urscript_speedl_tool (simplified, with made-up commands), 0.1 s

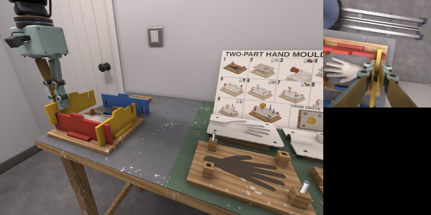R -368 193 493, 0 100 -1, -92 0 39, 9. Camera 308, -1 41 91, 100 2 0

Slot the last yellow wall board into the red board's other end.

speedl(in_tool([0.002, 0.000, 0.069, 0.00, 0.00, 0.00]), a=5)
rq_move(255)
